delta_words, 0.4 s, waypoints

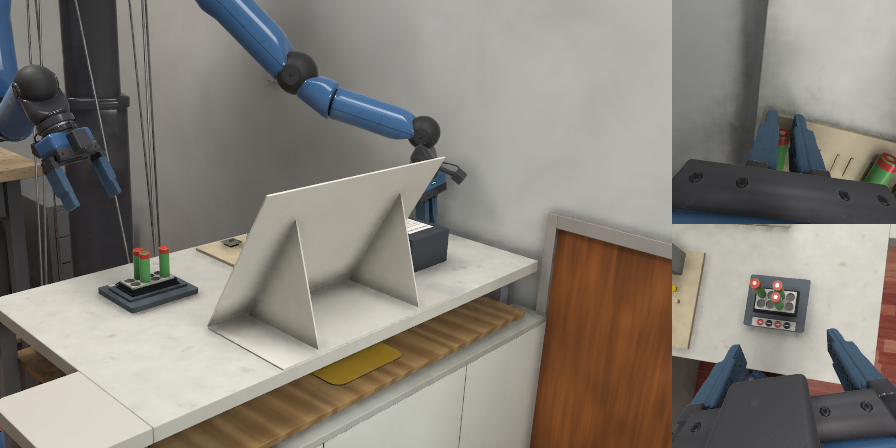R -428 388 1323, 48 84 -24, -46 0 -89, 94. L 235 538 1705, 12 98 12, -70 17 -69, 17. Base. Camera 562, 1 31 95, 100 -4 0

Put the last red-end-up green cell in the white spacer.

R right 0 L left 80 up 85 near 106 tipnear 23 cw 13 close 17 B500500500
